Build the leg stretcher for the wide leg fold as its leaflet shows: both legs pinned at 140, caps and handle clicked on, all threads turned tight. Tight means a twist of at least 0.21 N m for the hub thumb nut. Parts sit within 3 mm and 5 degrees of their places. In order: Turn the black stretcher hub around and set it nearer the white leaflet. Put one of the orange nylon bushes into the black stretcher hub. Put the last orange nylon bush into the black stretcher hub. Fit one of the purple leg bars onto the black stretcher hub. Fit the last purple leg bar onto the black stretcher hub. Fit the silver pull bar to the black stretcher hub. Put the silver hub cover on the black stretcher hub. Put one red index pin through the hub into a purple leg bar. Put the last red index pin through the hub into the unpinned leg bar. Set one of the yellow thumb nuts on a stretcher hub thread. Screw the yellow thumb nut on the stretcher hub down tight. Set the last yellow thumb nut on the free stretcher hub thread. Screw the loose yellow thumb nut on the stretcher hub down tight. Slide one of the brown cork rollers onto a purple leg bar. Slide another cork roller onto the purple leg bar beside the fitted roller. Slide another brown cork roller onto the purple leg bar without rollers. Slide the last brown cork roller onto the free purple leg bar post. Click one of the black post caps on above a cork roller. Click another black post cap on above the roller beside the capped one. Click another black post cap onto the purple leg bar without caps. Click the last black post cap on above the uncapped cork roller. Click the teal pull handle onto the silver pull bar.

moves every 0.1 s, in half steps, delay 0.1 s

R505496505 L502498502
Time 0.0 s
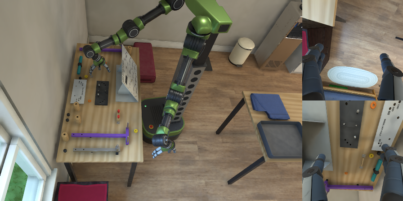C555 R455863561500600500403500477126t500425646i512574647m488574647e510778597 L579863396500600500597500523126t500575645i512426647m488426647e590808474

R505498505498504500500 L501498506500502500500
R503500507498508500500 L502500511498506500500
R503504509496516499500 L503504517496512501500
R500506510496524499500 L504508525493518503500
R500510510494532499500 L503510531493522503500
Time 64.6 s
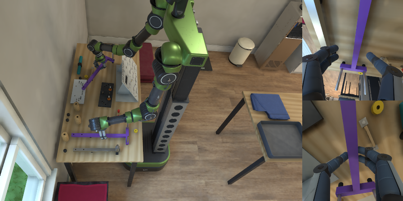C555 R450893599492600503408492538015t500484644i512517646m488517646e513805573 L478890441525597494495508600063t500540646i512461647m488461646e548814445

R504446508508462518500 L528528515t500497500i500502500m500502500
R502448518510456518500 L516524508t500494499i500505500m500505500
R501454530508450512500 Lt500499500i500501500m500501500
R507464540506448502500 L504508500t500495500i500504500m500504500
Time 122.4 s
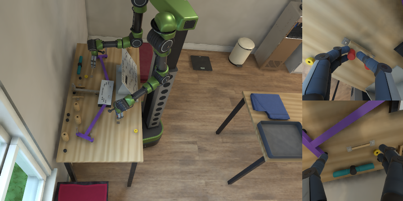C555 R439885611499600494489494401119t500432646i512568647m488567647e521815612 L498898483503600494451507587014t500517645i512486647m488486647e569812520

Lt500496500i500505500m500505500
Lt500499499i500501499m500501499
Lt500496498i500503498m500503498
Lt500492496i500506497m500506497
Lt500491496i500507497m500507497
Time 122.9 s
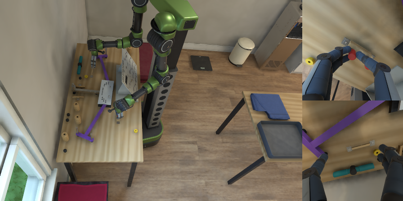C555 R439885611499600494489494401119t500432646i512568647m488567647e521815612 L498898483503600494451507587010t500515645i512488647m488488646e569812520

hold
Rt500508500i500492500m500492500 L500494500
Rt500512500i500488500m500488500 L502486500t500493498
Rt500511500i500489500m500488500 L502470500
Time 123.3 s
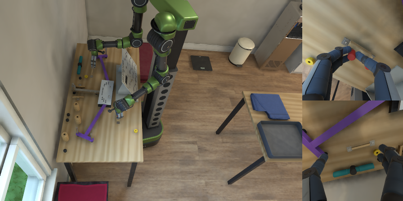C555 R439885611499600494489494401115t500433646i512566647m488565647e521815612 L498898483503600494451507587008t500514644i512489646m488489646e569812520

Rt500511500i500489500m500488500 L502452500
Rt500511500i500488500m500488500 L497428505
Rt500511500i500488500m500488500 L490404514
Rt500511500i500489500m500490500 L470402540498500500500
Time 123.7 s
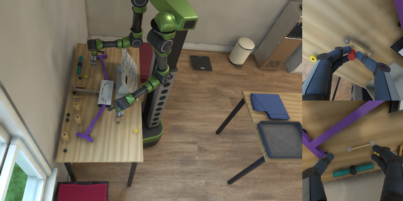C555 R439885611499600494489494401085t500448646i512551647m488550647e521815612 L498892483503600494451507587008t500514645i512489646m488489646e571811521

Rt500508500i500494500 L441418572
Rt500502500i500498500m500497500 L416450603
Rt500508499i500494499m500493499 L401480622
Rt500519496i500484498m500485498 L400502624500500500500
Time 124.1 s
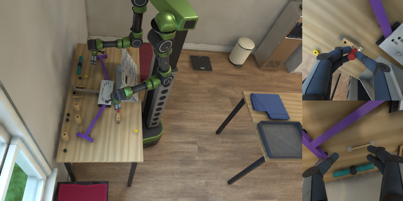C555 R439885611499600494489494401066t500458646i512541647m488540647e521815612 L491879492504600493451508587008t500514645i512489646m488489646e574811517

Rt500505500i500496500m500497500 L408518616
Rt500494501i500504501m500505501 L424526595
L441530572
L462530548
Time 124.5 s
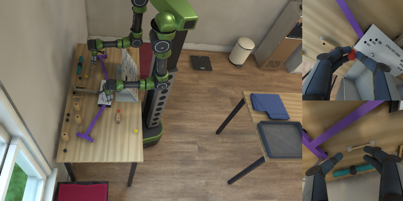C555 R439885611499600495489494401051t500466645i512535646m488534646e521815612 L475880510505600492451509587008t500514645i512489646m488489646e567813507

L479526528
L490520514
L497510505500498502500
hold
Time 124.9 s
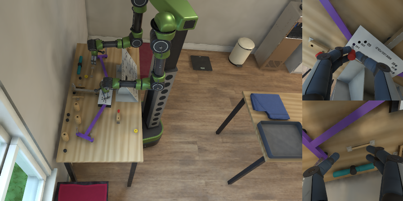C555 R439885611499600494489494401062t500460646i512539647m488539647e521815612 L470885516504600492451509587008t500514645i512489646m488489646e562814506

hold
L502500499500500500500
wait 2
L502498500
L504498499505502503500
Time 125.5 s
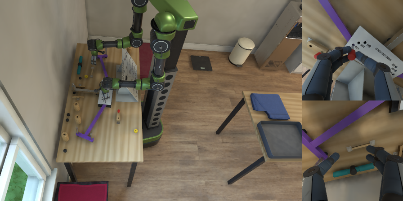C555 R439885611499600494489494401062t500460646i512539647m488539647e521815612 L470885516504600492450509586008t500514645i512489646m488489646e562814506

L507498498509502506500
L507502498
L505508497
L502512499
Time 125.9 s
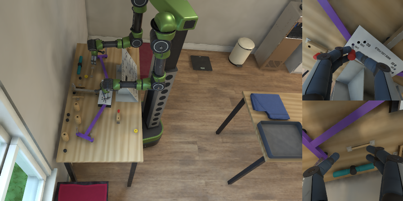C555 R439885611499600494489494401062t500460646i512539647m488539647e521815612 L471885516502600496451505587008t500514645i512489646m488489646e563814506

L502514499
L500514500
L502514500
L502514500
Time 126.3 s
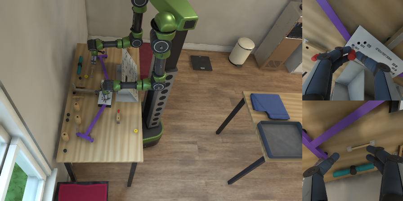C555 R439885611499600494489494401062t500460646i512539647m488539647e521815612 L471887516501600496451504587008t500514645i512489646m488489646e563814506

L502512500
L502512500
L502512500
L502514500
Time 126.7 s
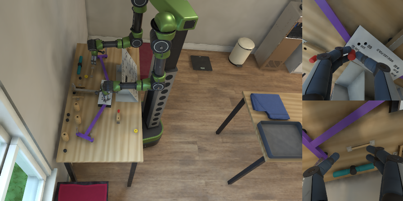C555 R439885611499600494489494401062t500460646i512539647m488539647e521815612 L471890516501600496451504587008t500514645i512489646m488489646e563814506

L502514500
L502514500
L502514500
L502514500
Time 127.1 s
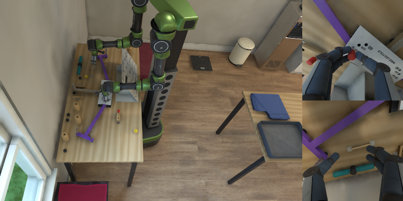C555 R439885611499600494489494401062t500460646i512539647m488539647e521815612 L471892516501600496451504587008t500514645i512489646m488489646e562814506

L502512500
L502512500
L502514500
L502514500
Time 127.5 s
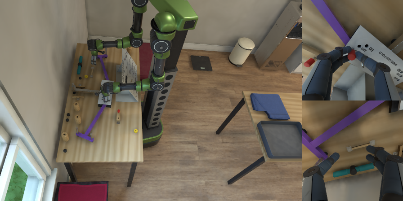C555 R439885611499600494489494401062t500460646i512539647m488539647e521815612 L471894516501600496451504587008t500514645i512489646m488489646e561814506

L502514500
L502514500
L502514500
L502512500
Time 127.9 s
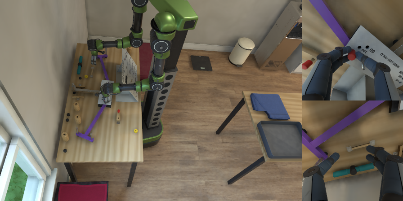C555 R439885611499600494489494401062t500460646i512539647m488539647e521815612 L471897516501600496451504587008t500514645i512489646m488489646e561814506

L502512499
hold
hold
L502498500
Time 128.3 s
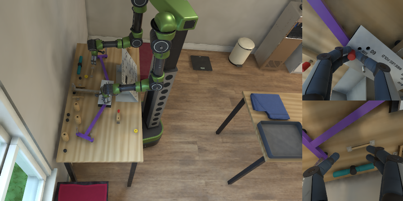C555 R439885611499600494489494401062t500460646i512539647m488539647e521815612 L471898516501600496451504587008t500514644i512489646m488489646e560814506

hold
hold
hold
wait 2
Lt500495498i500505498m500505498
